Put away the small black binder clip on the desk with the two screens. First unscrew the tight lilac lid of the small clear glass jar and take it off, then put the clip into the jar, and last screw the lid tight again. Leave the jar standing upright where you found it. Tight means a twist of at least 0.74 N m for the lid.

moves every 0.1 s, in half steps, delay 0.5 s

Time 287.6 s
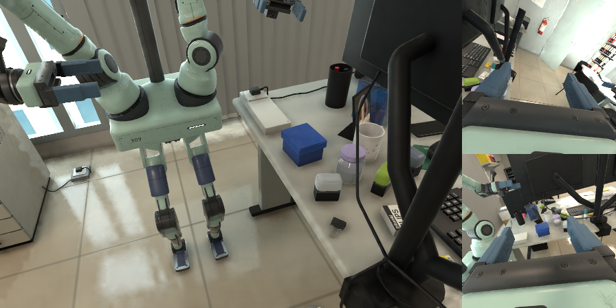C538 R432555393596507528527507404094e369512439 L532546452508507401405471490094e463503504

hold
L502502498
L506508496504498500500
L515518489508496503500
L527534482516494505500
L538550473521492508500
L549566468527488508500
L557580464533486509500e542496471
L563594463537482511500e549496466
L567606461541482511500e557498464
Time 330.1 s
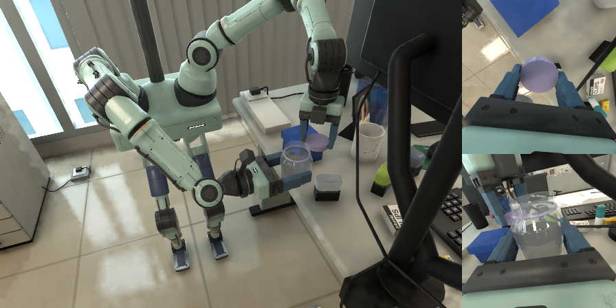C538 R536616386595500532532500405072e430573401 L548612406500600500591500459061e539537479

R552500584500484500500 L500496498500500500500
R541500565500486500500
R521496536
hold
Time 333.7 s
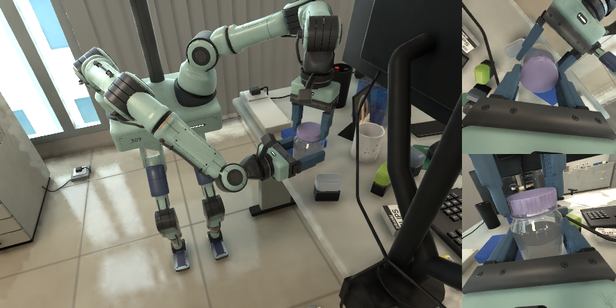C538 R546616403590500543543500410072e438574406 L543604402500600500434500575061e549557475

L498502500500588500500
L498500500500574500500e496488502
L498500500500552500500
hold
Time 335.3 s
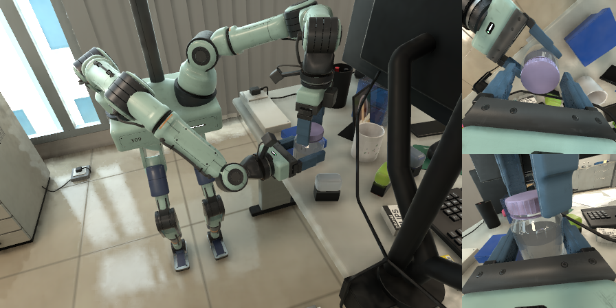C538 R547616404590501544544500410072e438574406 L543605401499600500553500585080e549558475

L500500500481386489500
L500500498473378490500e490462527
L500500496467374489500
L500500496460370493500
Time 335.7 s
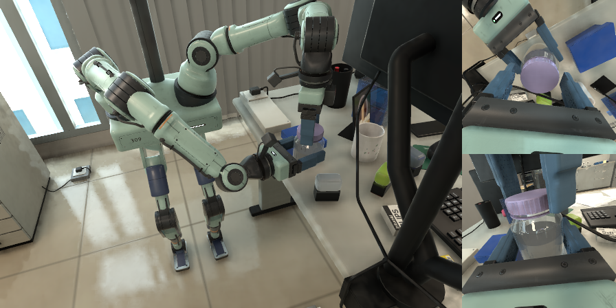C538 R547616403590501544544500410072e438574406 L543604401503600497523502597080e548555477

L500500498454368495500e484458527
L500498498448370498500
L502498498442372500500
L504498496438376503500e480464521
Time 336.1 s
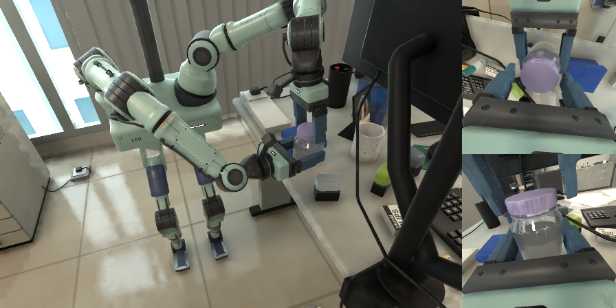C538 R547616403590501543543500410072e438574406 L543604401515598489455516588080e546548481

L504498498433382505500
L504498498431392509500e489480515
L504496500429402509500
L504496500431412511500
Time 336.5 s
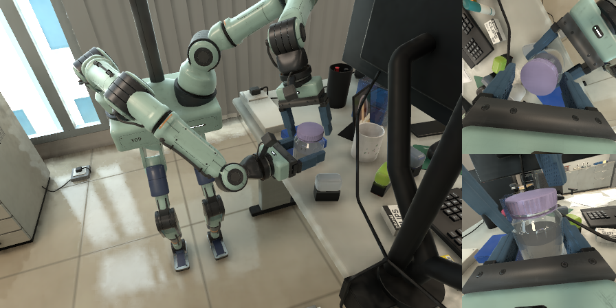C538 R547616403590501543543500410072e438574406 L543604400530593478410535525080e543541485

L502498500435422511500e502502504
L502498500449442510500
L500498500469466506500
hold
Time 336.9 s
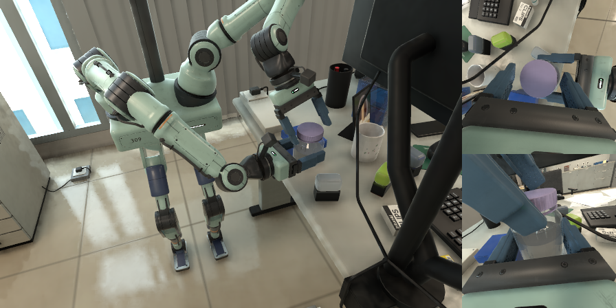C538 R547616403590501543543500410072e438574406 L544604400545583468417526451080e540536488

L500500500
hold
hold
L500500500500500500474
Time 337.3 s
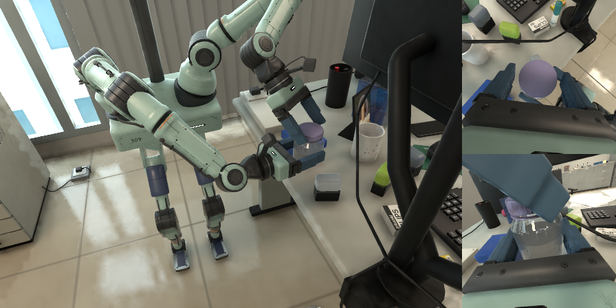C538 R547616403590501543543500410072e438574406 L544604400554574461441501420080e541536489

hold
hold
hold
hold
L500500500500500500490
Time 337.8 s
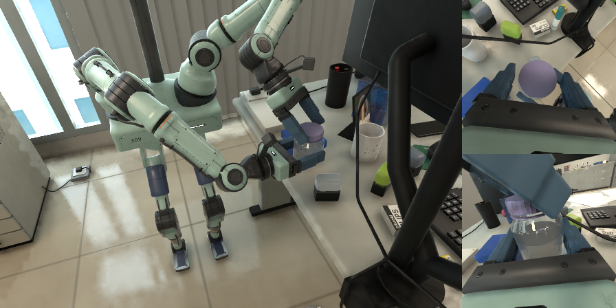C538 R547616403590501543543500410072e438574406 L544604400555574461442500419074e541537488

hold
hold
R500498500500500500522
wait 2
R500502500
R490502495
R475502488
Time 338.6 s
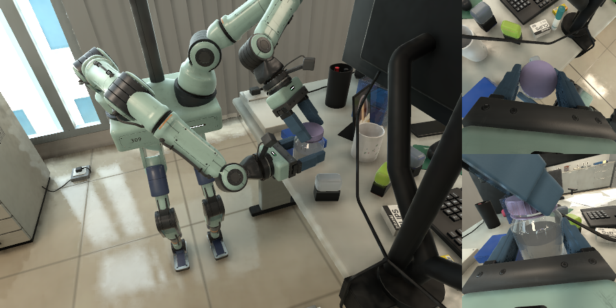C538 R546616403590500543543500410072e438574406 L545604400555574461442500418061e541536488

R448500474
R417500460
R396494446497508508500e428440469 L506500506500498500500
R388486439494520522500e415400480 L519500515500496500500
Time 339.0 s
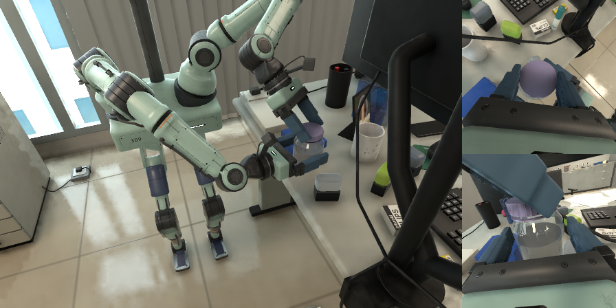C538 R546616403590500543543500410094e438574406 L545604400555574461442500418061e541537488

R392478440491532535500 L542510533500494500500
R398476442491540545500 L566530553500494500500
R402476444488542549500 L574560558
R408474447488542549500 L563590545e533556535
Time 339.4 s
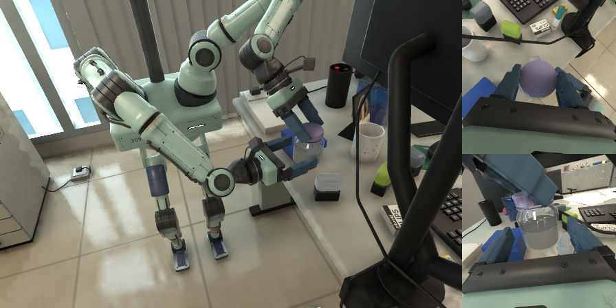C538 R534616397591501542542500409094e430569402 L545604400555574461442500418061e541537489

R417476454491536543500 L548602526e539570513
R437480463493528534500 L543596509
R460488477494518522500 L552570500
R481494489 L564544497
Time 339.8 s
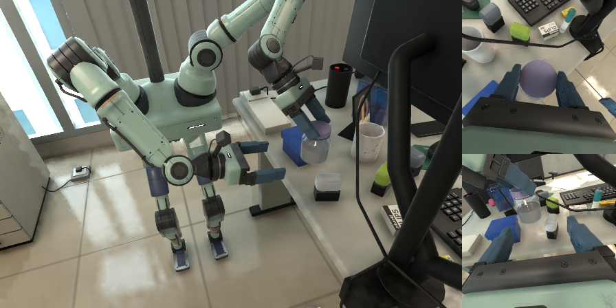C538 R517612387594525522522503402094e415546403 L554608408556574463445500417061e542538496

L571524495
R498500498 L571516495
L558514496
L544514497
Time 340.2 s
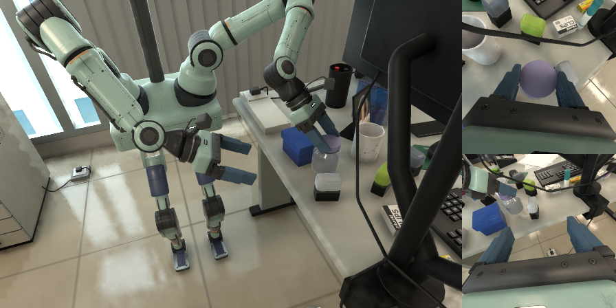C538 R504609380589546503503500400094e407531411 L563625411556574463445500416061e548550498

L526512498
hold
hold
hold
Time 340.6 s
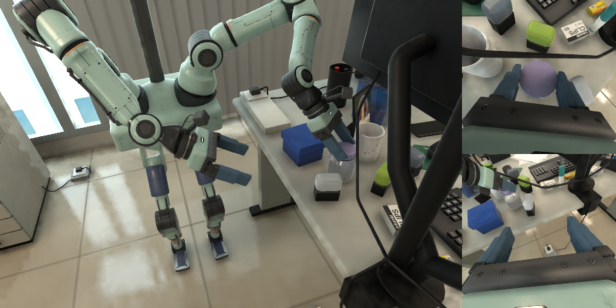C538 R504608380588547501501500400094e407530412 L575629410556574463445500416061e550553499

hold
L502502500500498500523
hold
hold
hold
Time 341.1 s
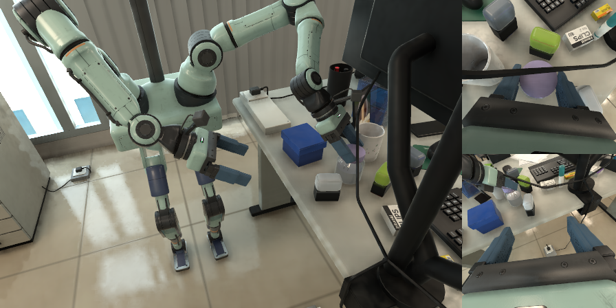C538 R504608380588547501501500400094e407531412 L578630409556574463445500417061e551555499

L498498502
L489494507
L477488514
L458480525500502502500e490478521
L444474530502504502500
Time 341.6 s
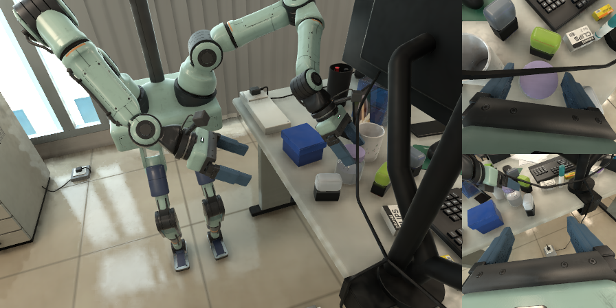C538 R504608380588547501501500400094e407531412 L578630409556574464446500416084e551555498

L430462525504510504500
L421450514507516509500
L412438501511524513500e459428515
L410434493513528515500e459432513
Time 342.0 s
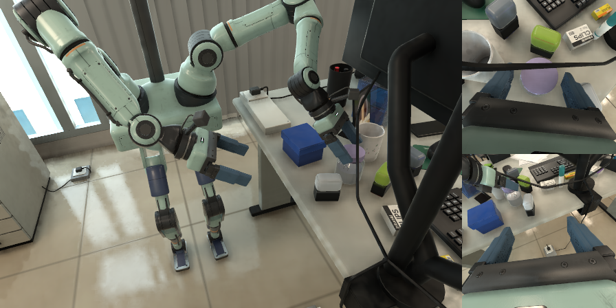C538 R504608380588547501502500400094e407531412 L575628412556574463445500416084e550553500

L425444490511526513500
L446458492507518511500
L470478494504510506500
hold
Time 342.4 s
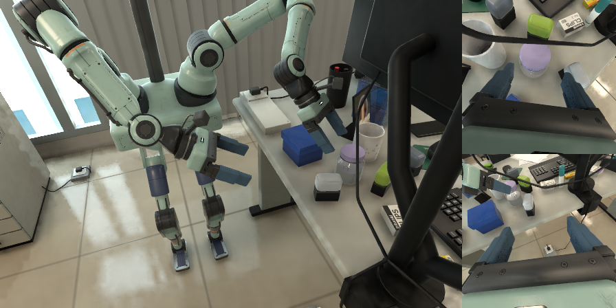C538 R504608380588547501502500400094e407531412 L562621415550578462439500421084e545543504

hold
hold
L500500500
hold
